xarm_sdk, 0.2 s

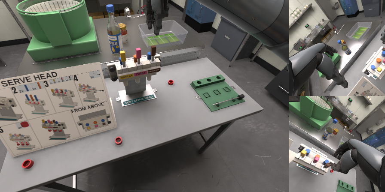R 571 -33 372, 0 2 -100, 97 25 0, 26, tips 16 26 124, 25 68 125, 6 68 125, -13 40 66. L 576 194 484, 0 0 -100, -100 0 0, 96, tips 17 13 122, 29 -106 123, 6 -107 125, -18 -107 121. Base. Head 0 50. Camera 127 0 553, 65 0 -76, 0 -100 0
right.set_servo_cartesian([570.5, -32.6, 372.0, 179.7, -1.2, 104.4])
right.set_gripper_position(230)
right.move_thumb(16.3, 25.6, 123.7)
right.move_index(25.4, 68.1, 124.9)
right.move_middle(5.6, 68.2, 124.7)
right.move_ring(-13.1, 40.2, 66.3)
left.set_servo_cartesian([576.4, 193.8, 483.8, -180.0, -0.1, -90.1])
left.set_gripper_position(850)
left.move_thumb(16.9, 12.6, 122.0)
left.move_index(29.1, -106.0, 123.5)
left.move_middle(5.6, -106.9, 124.6)
left.move_ring(-18.0, -107.0, 121.0)
base.move(0.0, 0.0, 0.0)
head.move(-0.1, 49.5)

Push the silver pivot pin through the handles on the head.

right.set_servo_cartesian([570.9, -32.6, 374.3, 179.7, -1.2, 104.4])
right.move_thumb(16.3, 25.7, 123.7)
right.move_index(25.8, 68.2, 124.9)
right.move_middle(5.6, 68.3, 124.7)
right.move_ring(-13.3, 39.9, 65.7)
left.set_servo_cartesian([576.6, 193.4, 483.8, -180.0, -0.1, -90.1])
